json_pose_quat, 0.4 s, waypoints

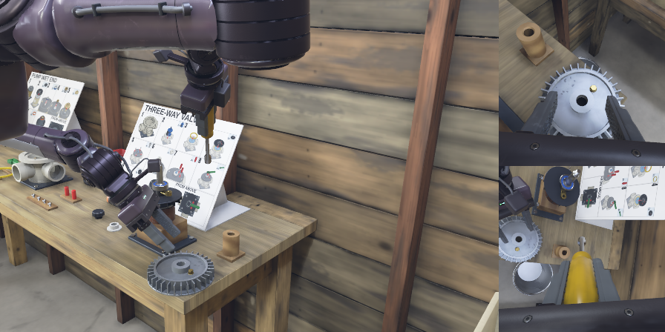R 430 -237 1145, 47 29 -84, 86 8 51, 26. L 379 -178 893, 31 -58 -75, -88 -47 0, 58. Base. Camera -314 -747 1373, 83 45 -33, 49 -87 3
{"right": {"position": [0.430, -0.237, 1.145], "rotation": [0.087, 0.622, 0.729, 0.273], "gripper": 0.026}, "left": {"position": [0.379, -0.178, 0.893], "rotation": [0.181, 0.801, -0.484, 0.304], "gripper": 0.058}, "base": [0.000, 0.000, 0.000]}

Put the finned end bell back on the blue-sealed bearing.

{"right": {"gripper": 0.000}, "left": {"position": [0.387, -0.196, 0.845]}}
